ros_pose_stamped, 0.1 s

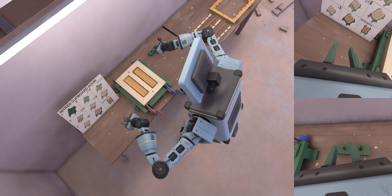R 679 -333 906, 76 1 -65, 1 -100 0, 34. L 538 394 1005, 74 10 -67, 13 -99 0, 34. Base. Camera 180 601 2360, 20 -31 -93, -88 -48 -3
right_pose: {position: {x: 0.6786, y: -0.3330, z: 0.9057}, orientation: {x: -0.908, y: -0.007, z: -0.419, w: 0.002}}
right_gripper: {position: 0.0343}
left_pose: {position: {x: 0.5375, y: 0.3939, z: 1.0047}, orientation: {x: -0.911, y: -0.062, z: -0.407, w: 0.026}}
left_gripper: {position: 0.0343}
base: {forward: 0.0000, left: 0.0000, turn_left: 0.000}

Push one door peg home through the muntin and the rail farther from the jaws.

right_pose: {position: {x: 0.6857, y: -0.3316, z: 0.8977}, orientation: {x: -0.908, y: -0.007, z: -0.419, w: 0.002}}
left_pose: {position: {x: 0.5375, y: 0.3939, z: 1.0046}, orientation: {x: -0.911, y: -0.062, z: -0.407, w: 0.026}}
base: {forward: -0.0002, left: 0.0000, turn_left: 0.000}
